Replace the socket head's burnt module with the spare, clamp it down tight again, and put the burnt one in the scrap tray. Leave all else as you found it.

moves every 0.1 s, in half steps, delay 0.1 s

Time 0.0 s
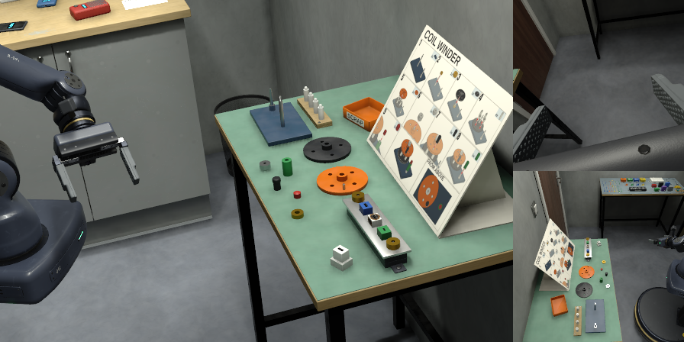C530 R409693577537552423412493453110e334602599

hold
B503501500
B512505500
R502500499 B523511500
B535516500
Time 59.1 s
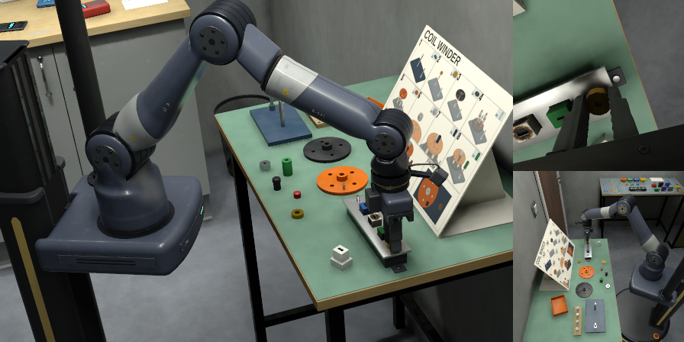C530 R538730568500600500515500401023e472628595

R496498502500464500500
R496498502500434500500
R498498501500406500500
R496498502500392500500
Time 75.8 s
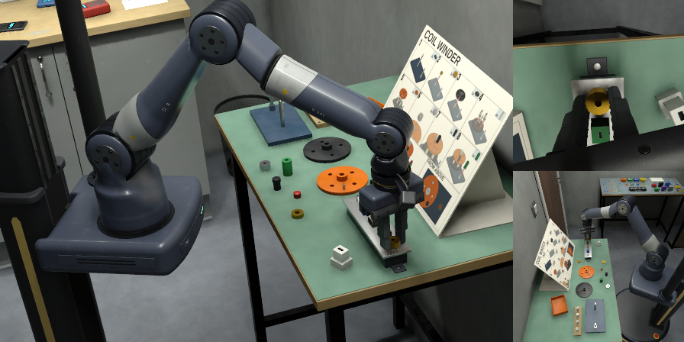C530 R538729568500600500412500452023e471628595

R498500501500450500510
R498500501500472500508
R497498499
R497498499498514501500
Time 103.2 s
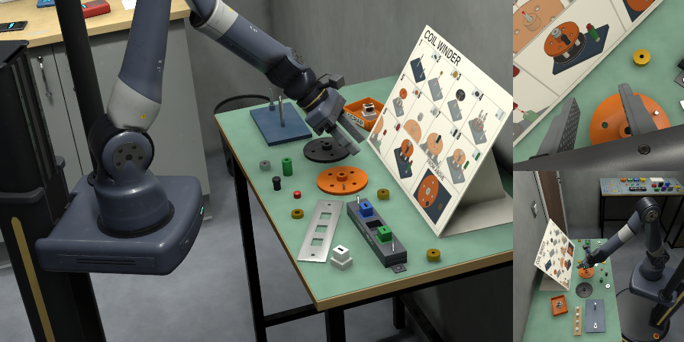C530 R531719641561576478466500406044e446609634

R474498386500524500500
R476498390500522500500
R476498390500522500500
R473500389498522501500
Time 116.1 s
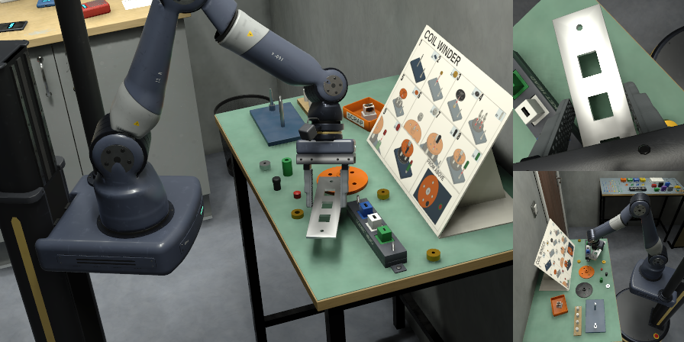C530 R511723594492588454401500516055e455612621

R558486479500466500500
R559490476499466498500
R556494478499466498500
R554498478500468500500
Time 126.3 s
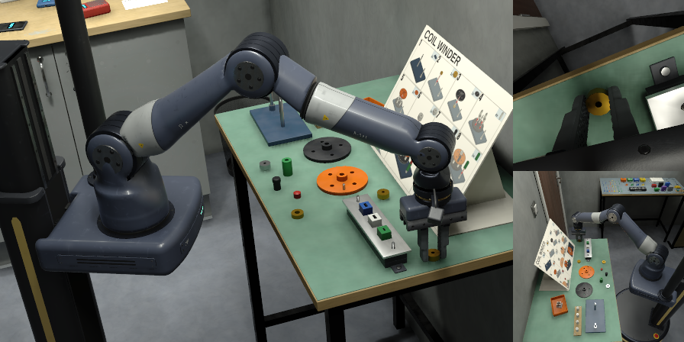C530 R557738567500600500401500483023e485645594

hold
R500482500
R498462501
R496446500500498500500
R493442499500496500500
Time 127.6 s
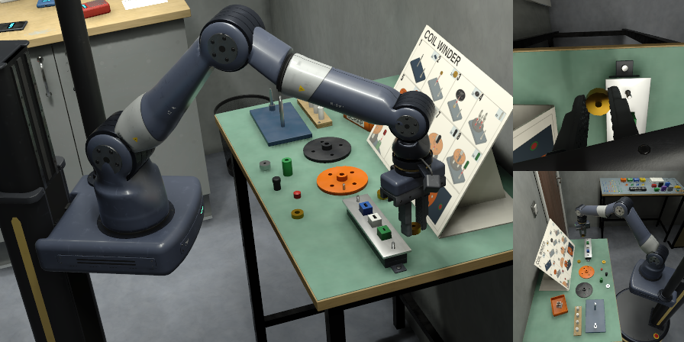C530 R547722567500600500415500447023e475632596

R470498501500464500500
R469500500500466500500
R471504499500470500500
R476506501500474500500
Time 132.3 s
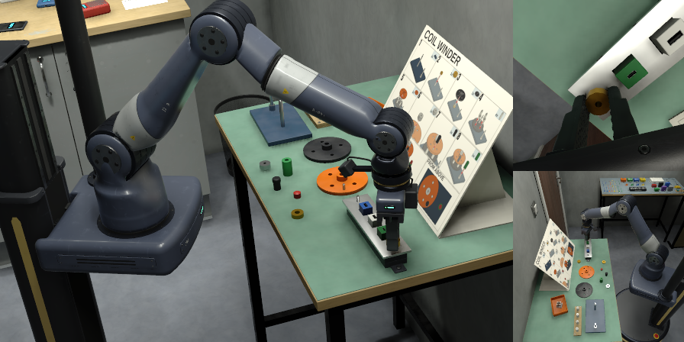C530 R539729568500600500530500595023e471628595

R497500499500606500500
R497500499499606498500
R497500499499606498500
R497500499499606498500
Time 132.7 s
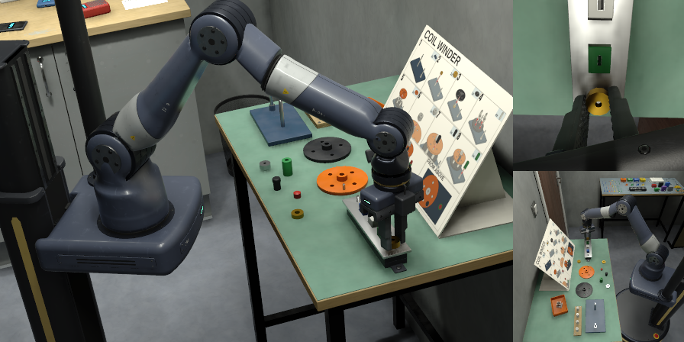C530 R539729568500600500583500555023e472628595

R497500499499606498500
R497500499499604498500
R497500499499606498500
R497498499499604498500
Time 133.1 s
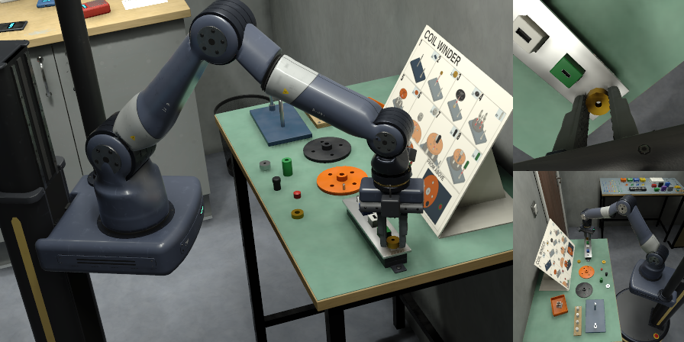C530 R539729568500600500598500479023e472628595

R497498499499606498500
R497498499499606498500
R497498499499606498500
R497498499499600498500
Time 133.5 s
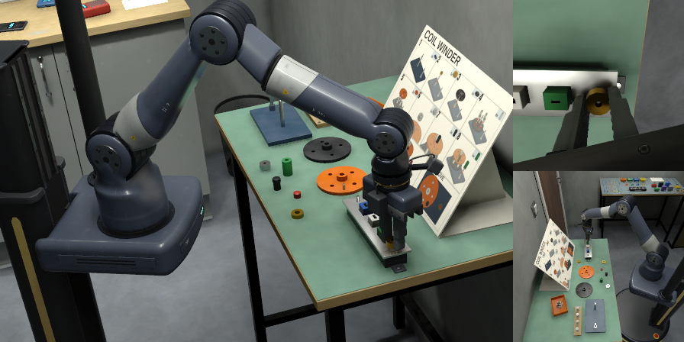C530 R539729568500600500546500411023e472628595

R497498499499578498500
R497498499499552498510
R497498499500526500508
hold
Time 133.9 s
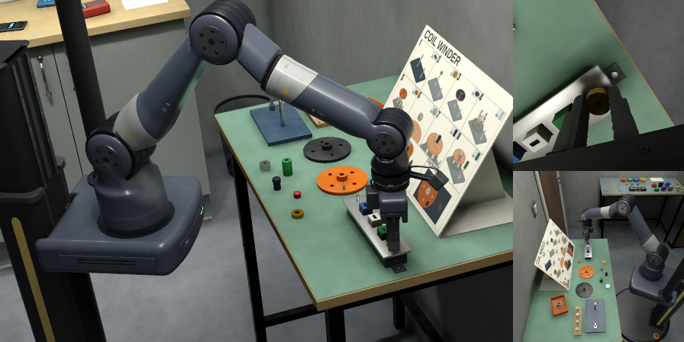C530 R538729568500600500490500400027e471628595

R498500501500488500500
R498498501499466498500
R498498501499434498500
R498498501500408500500
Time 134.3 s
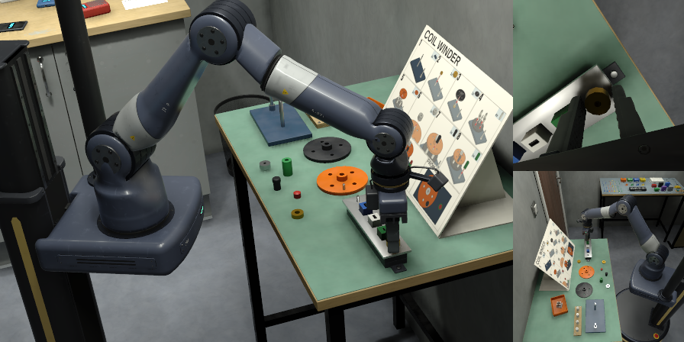C530 R538729568500600500493500400031e471628595

R498498501500396500500
R498498501500394500500
R497498499498392501500
R497500499498392501500
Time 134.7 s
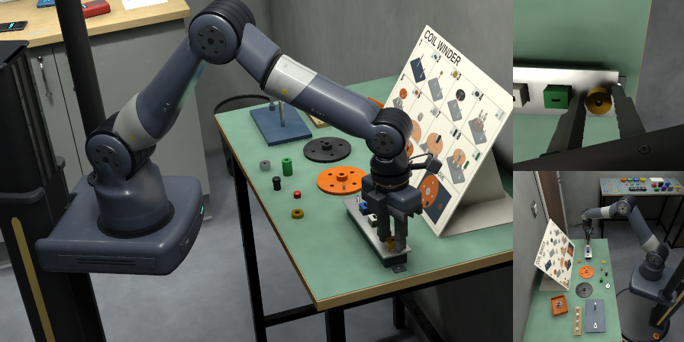C530 R538729568500600500557500418031e471628595

R498500501500392500500
R498498501500392500500
R498498501500394500500
R498498501500394500500
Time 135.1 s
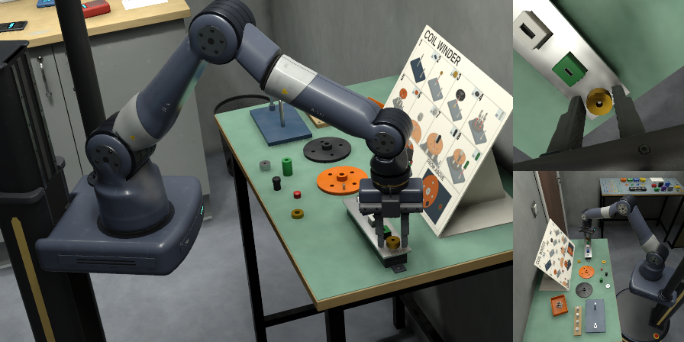C530 R538729568500600500600500494031e471628595

R497500499500394500500
R497498499500394500500
R499498498498394501500
R500498500498394501500
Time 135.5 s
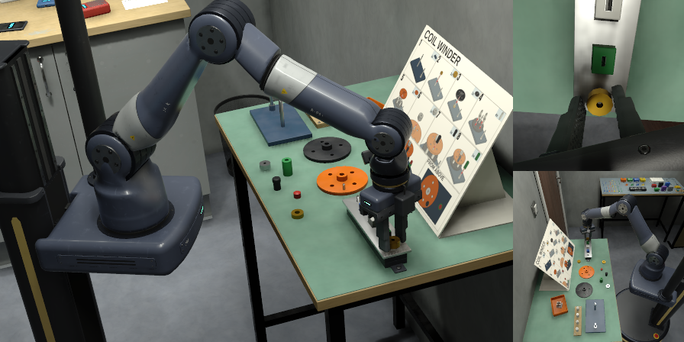C530 R538729568500600500574500567031e471628595

R498500501501392502500
R498498501501392502500
R497498499500394500500
R498498501499394498500
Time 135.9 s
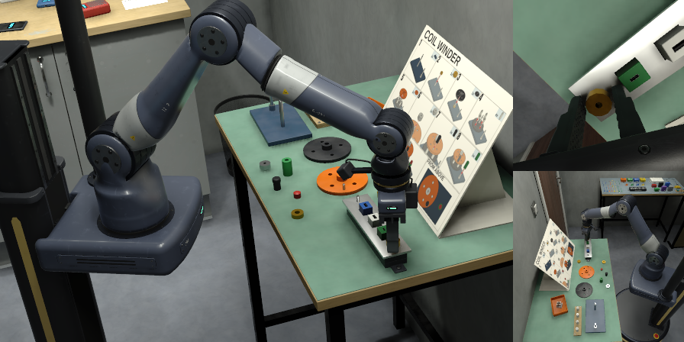C530 R538729568499600500513500599031e472628595

R498498501500394500500
R498498501500392500500
R497500499500394500500
R497498499500394500500
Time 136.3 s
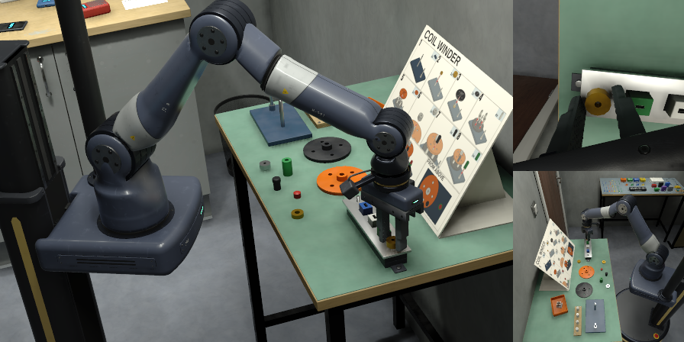C530 R538729568500600500430500572031e471628595

R498498501498394501500
R498498501498394501500
R498498501500394500500
R497498499500398500500
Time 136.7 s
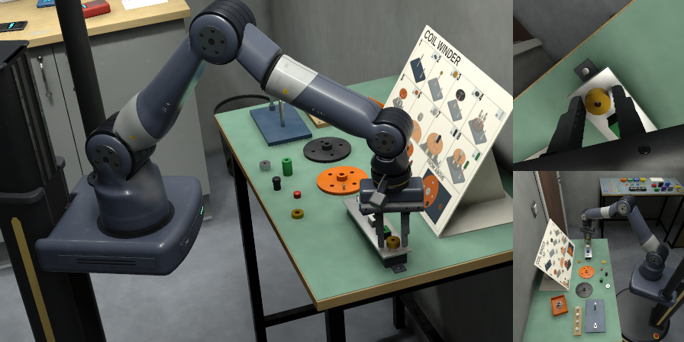C530 R538729568499600500400499500031e471628596

R497500499500420500500
R498500501500448500469
R500498500500474500500
R497498499500490500500
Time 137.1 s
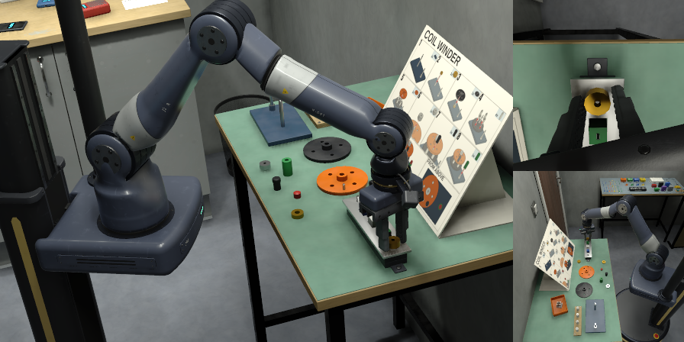C530 R538729568500600500417500445026e471628595

R497498499
hold
R497498499500500500500
hold
R497498499500502500500
R497498499500516500500
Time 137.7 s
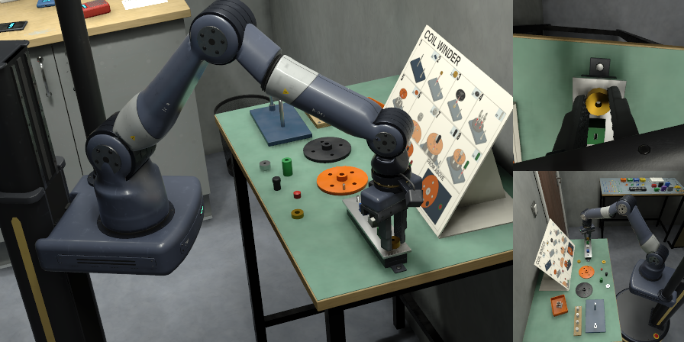C530 R539729568500600500419500441023e472628595

R497500499499536498500
R497500499499566498500
R497500499500592500500
R497500499502604499500
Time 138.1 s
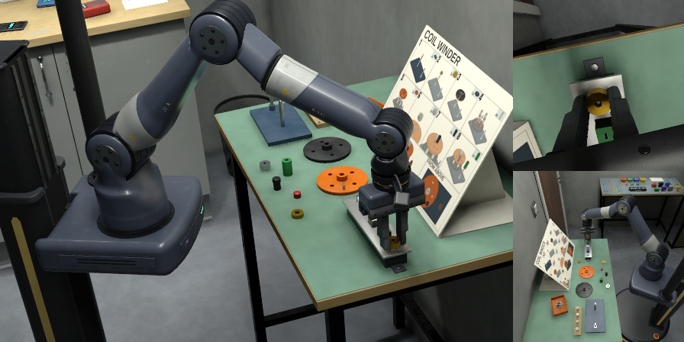C530 R539729568500600500407500464023e472628595

R497500499501606497500
R497500499500606500500
R497500499500606500500
R497498499499608498500
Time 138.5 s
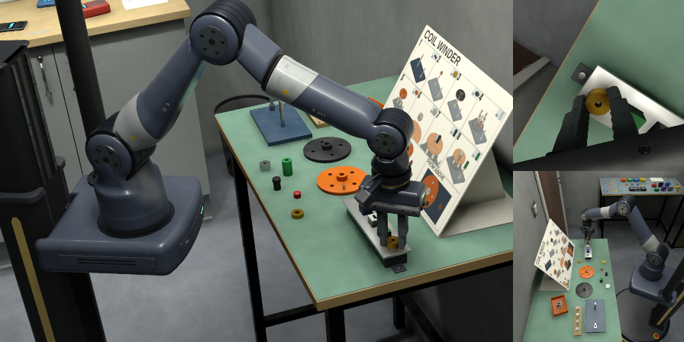C530 R539729568500600500413500550023e472628595

R497498499500606500500
R496498500500606500500
R496498500499606498500
R496498500500608500500
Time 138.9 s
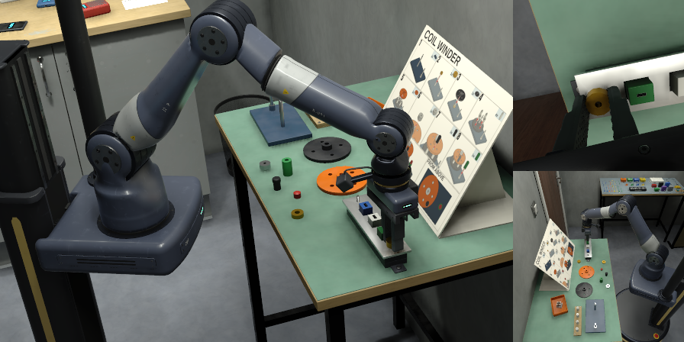C530 R539729568500600500476500597023e472628595

R496498500500608500500
R496498500500608500500
R496498500500606500500
R496498500500606500500
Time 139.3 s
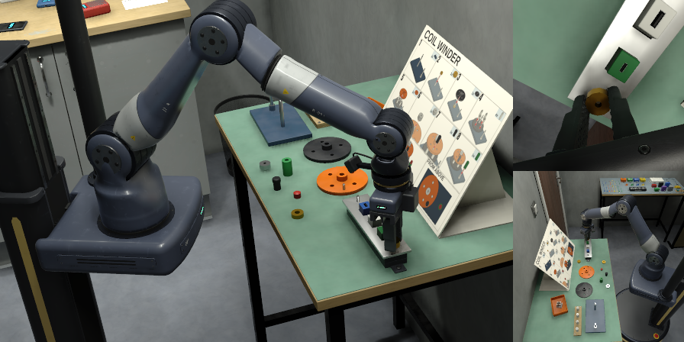C530 R539729568500600500553500585023e471628595

R496498500502606499500
R496498500502606499500
R496498500500606500500
R496498502500606500500
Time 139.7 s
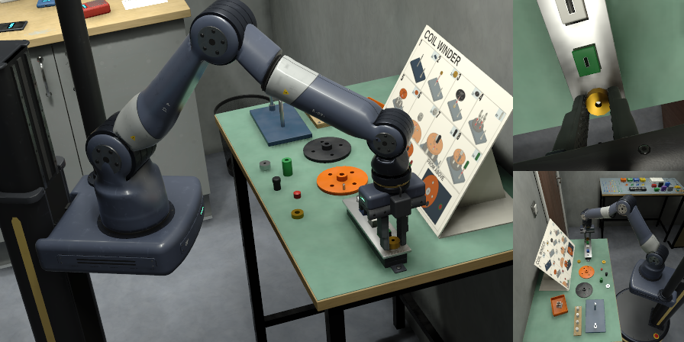C530 R539729568500600500595500531023e472628595

R496498502499608498500
R498498501499606498500
R497498499500606500500
R497498499499608498500
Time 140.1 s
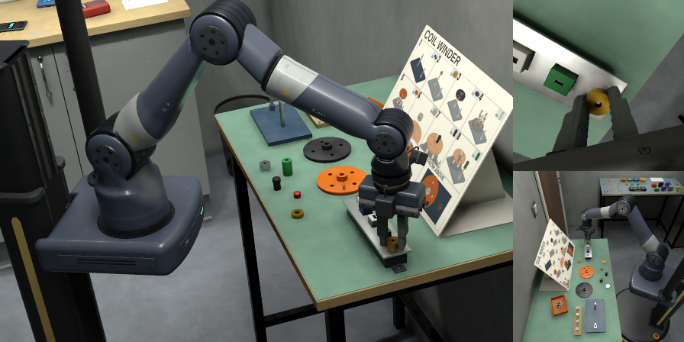C530 R539729568500600500584500446023e472628595

R497498499499608498500
R498498501500608500500
R498498501500600500500
R497498499499578498500
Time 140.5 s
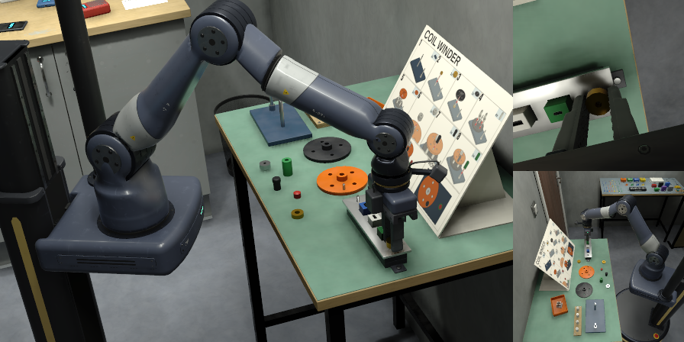C530 R538730568500600500529500404023e472628595

R497498499499550498510
R497498499500528500508
R498498501500508500500
R498498501500488500500
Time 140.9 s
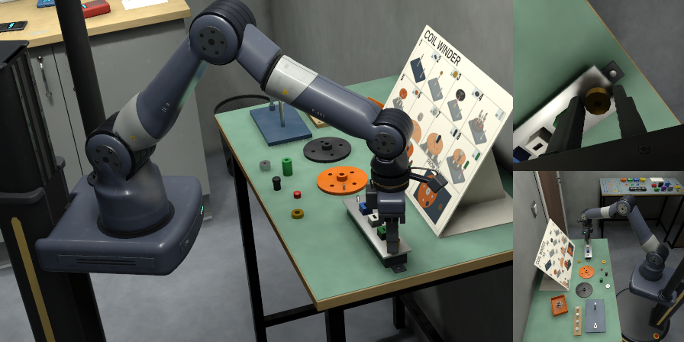C530 R538729567500600500486500401031e471628595

R498498501500466500500
R498498501500434500500
R498498501500406500500
R497498499500394500500
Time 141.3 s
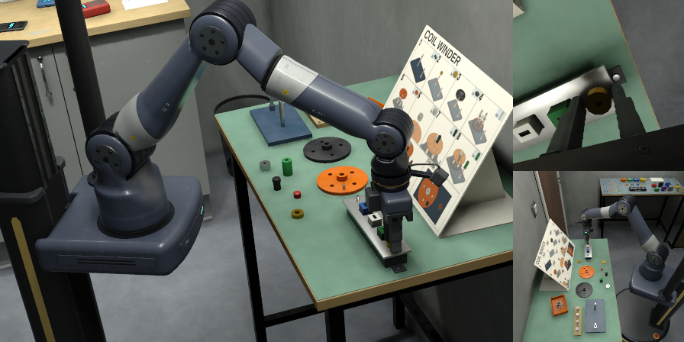C530 R538729568500600500521500402031e472628595

R497498499500392500500
R498500501500394500500
R498500501500392500500
R498498501500394500500
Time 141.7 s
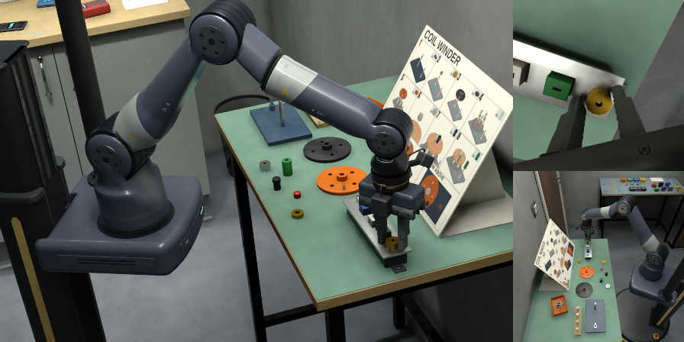C530 R538729568500600500585500447031e471628595

R497498499500392500500
R497498499500392500500
R497498499500392500500
R498498501500394500500
